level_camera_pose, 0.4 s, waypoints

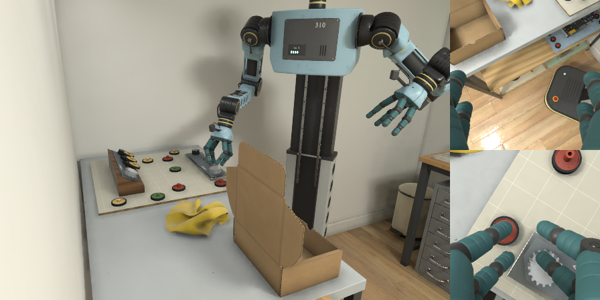R -29 427 1171, -23 91 -34, -84 -1 55, 23, tips 19 -20 131, 19 19 131, -19 19 131, -19 -19 132. L 461 209 914, -65 76 3, 9 4 99, 112, tips 19 66 131, 19 -66 131, -19 -66 131, -19 66 131. Base. Camera 1374, 0 31 95, 100 -2 0
R493607543477591466416499555023t500500500i500500500m500500500r500500500 L615552479435576503509504599112t500500500i500500500m500500500r500500500 B500500500

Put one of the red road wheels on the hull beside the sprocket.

R497611532488588454403501525023i500501500
